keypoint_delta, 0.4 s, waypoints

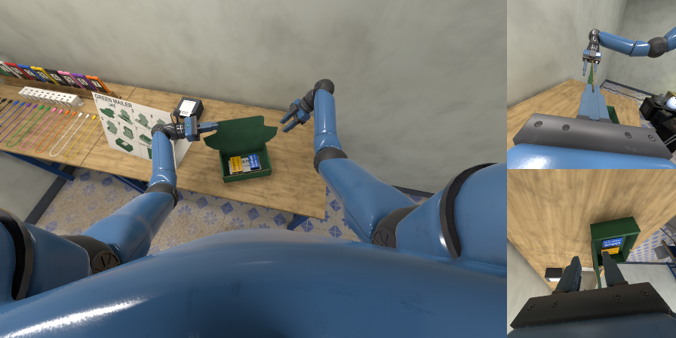R 146 682 560, -55 83 -9, 18 1 -98, 40. L -159 613 503, 98 0 18, 18 1 -98, 2. Base. Camera 879, 0 90 44, 100 0 0

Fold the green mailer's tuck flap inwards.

R500500500501500500501500500 L505509472498510507501490492 B501500500
